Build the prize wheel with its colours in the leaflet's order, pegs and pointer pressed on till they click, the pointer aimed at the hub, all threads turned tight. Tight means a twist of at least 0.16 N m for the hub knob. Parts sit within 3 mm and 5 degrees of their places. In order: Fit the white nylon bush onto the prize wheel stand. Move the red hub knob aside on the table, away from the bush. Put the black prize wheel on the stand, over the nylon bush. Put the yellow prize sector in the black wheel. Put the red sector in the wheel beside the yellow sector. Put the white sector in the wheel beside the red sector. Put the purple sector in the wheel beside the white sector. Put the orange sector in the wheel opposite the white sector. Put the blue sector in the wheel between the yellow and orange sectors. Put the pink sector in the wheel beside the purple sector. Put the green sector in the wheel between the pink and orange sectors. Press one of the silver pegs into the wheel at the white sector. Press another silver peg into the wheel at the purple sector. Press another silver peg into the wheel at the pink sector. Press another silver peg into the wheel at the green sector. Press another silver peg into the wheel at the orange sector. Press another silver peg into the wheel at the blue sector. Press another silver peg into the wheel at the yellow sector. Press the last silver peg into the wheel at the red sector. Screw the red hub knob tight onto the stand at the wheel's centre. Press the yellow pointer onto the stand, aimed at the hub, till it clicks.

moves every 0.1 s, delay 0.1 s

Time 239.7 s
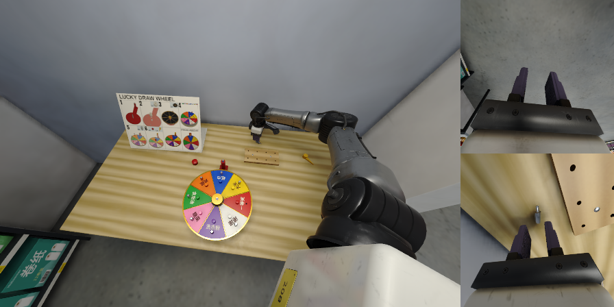C556 R540674393508600496460500408028e595602344 L412640192500600500600500493034e415576113 E444557

hold
hold
hold
hold
R500503500500503500500
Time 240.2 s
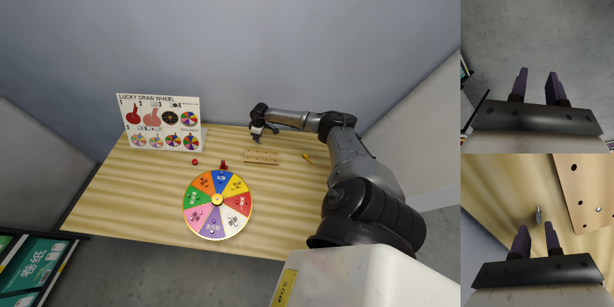C556 R540674393508600497460500408028e595602344 L412640192500600500600500493034e415576113 E444557

R500506499500505500500
R499511498500506500500
R499515498500507500500
R499516499500506500500
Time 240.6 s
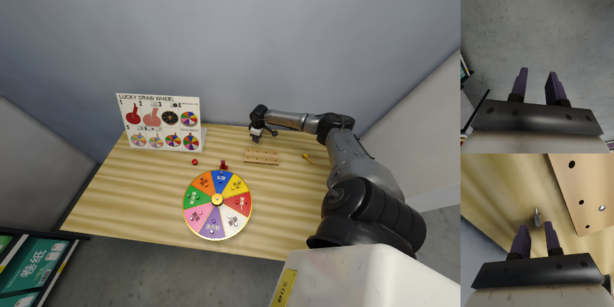C556 R540678392508600496452500412028e594605343 L412640192500600500600500493034e415576113 E444557

R499516500
R500513500500501500500
R500508500
R500504500
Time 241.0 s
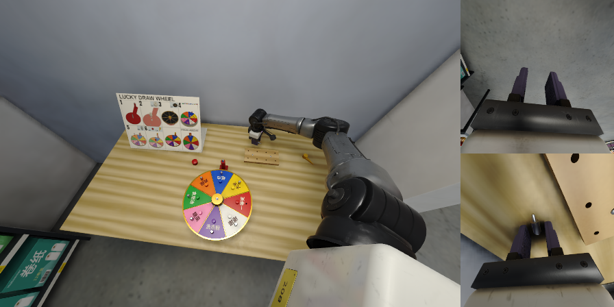C556 R540683392508600495449500414028e592608342 L412640192500600500600500493034e415576113 E444557

hold
R500502500500500500472
hold
hold
hold
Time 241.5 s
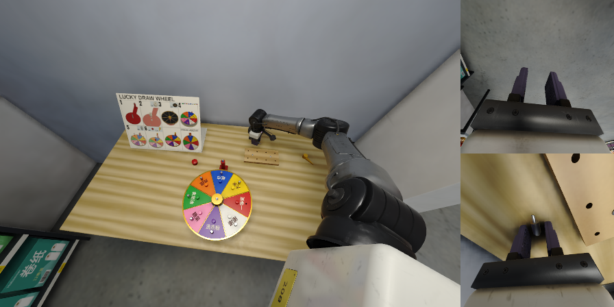C556 R539683392507600496449500414019e592608342 L412640192500600500600500493034e415576113 E444557

hold
hold
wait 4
R500499500
R500494500501499500500
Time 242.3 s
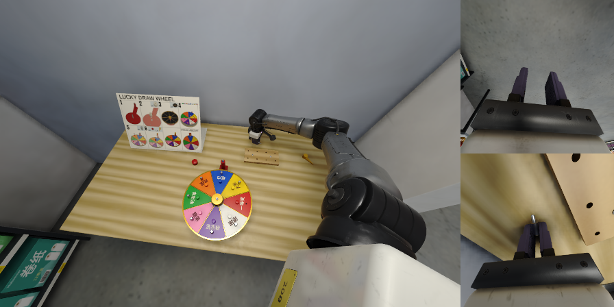C556 R539683392508600496449500414012e592608342 L412640192500600500600500493034e415576113 E444557

R500484499504495502500
R499474497508488503500
R498467492514477505500
R496464485517467507500
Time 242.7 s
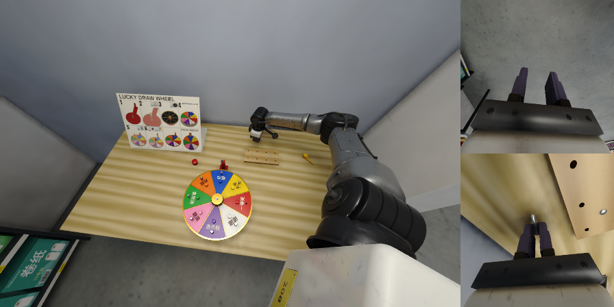C556 R539674391503600509466510406012e600597343 L412640192500600500600500493034e415576113 E444557

R494467470515462508500
R492473457511460510500
R488483444504463512500
R486490437497468514500
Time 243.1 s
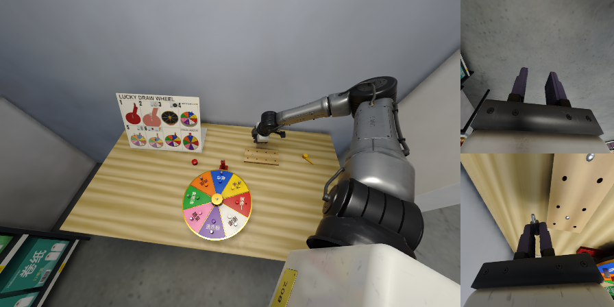C556 R535662374480595522517525405012e604565345 L412640192500600500600500493034e415576113 E444557

R484495434492474516500
R482497433489480518500
R481498433487484521500
R481497433485487522500
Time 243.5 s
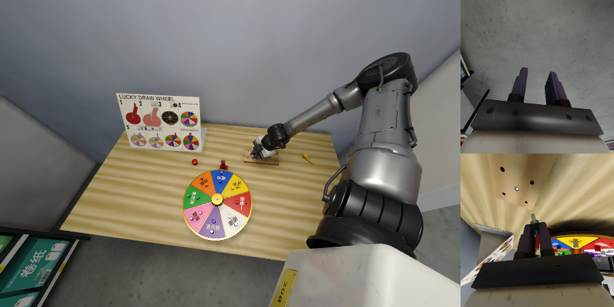C556 R528661346452588499541521411012e604558345 L412640192500600500600500493034e415576113 E444557

R482495433483491524500
R483494433481494526500
R483493433479498530500
R484493437477502533500
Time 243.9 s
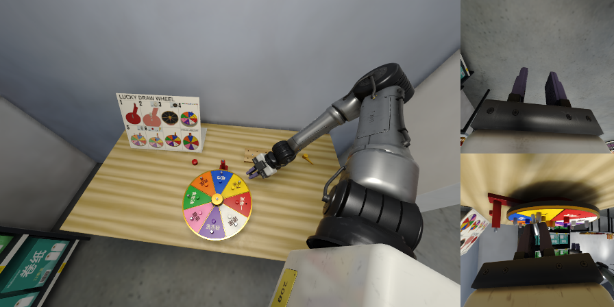C556 R520658318425560473543513411012e606568345 L412640192500600500600500493034e415576113 E444557

R487497446477507533500
R492502457479509530500
R495505472485509522500
R498507486491506513500
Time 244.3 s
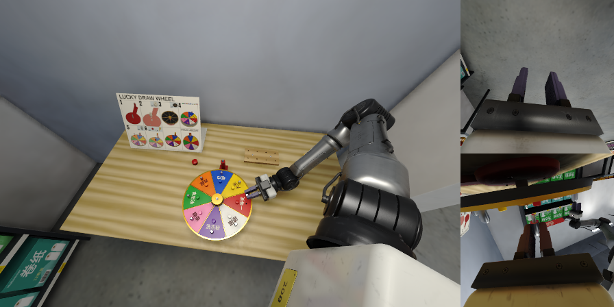C556 R516658299405515472528502404012e610592338 L412640192500600500600500493034e415576113 E444557

R499505496496503506500
R500502499
hold
hold
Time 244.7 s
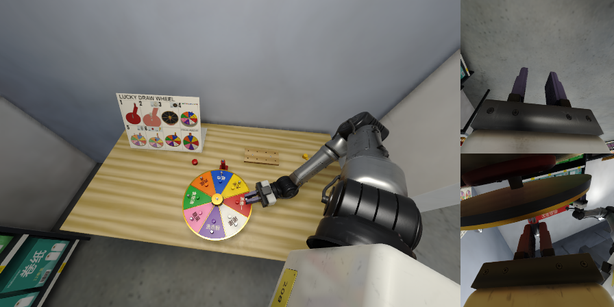C556 R516660298404509474526500403012e611597336 L412640192500600500600500493034e415576113 E444557

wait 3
R501501499
R502502497
R502503496
R501503497
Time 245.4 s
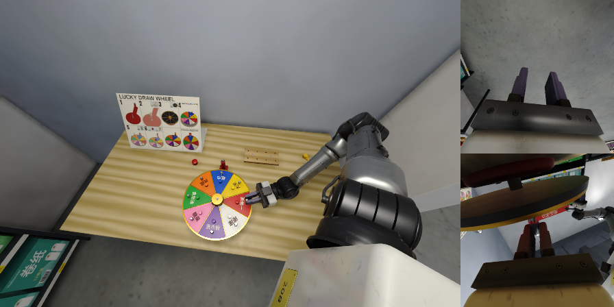C556 R517660297404509474526500403012e611598336 L412640192500600500600500493034e415576113 E444557

R500504499
R500504500
R500505500
R500505500
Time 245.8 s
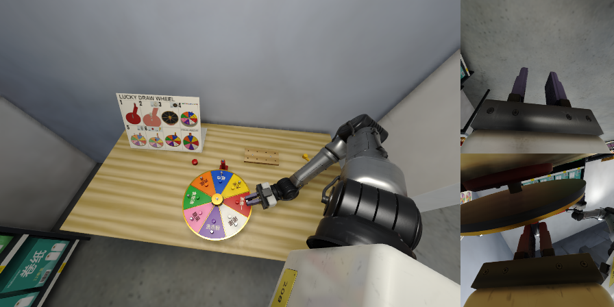C556 R517662297404509474526500403012e611599335 L412640192500600500600500493034e415576113 E444557

R500505500
R499505500
R499505500
R500504500
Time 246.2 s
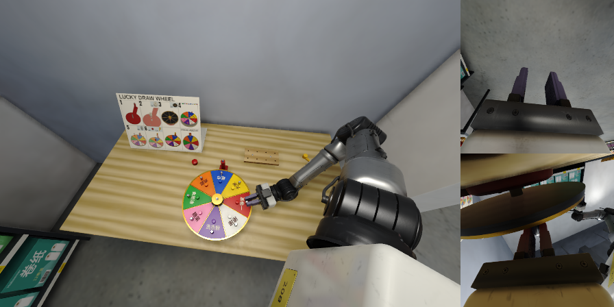C556 R517664297404508474526500403012e611601334 L412640192500600500600500493034e415576113 E444557

R500504500
hold
hold
hold
R500504500
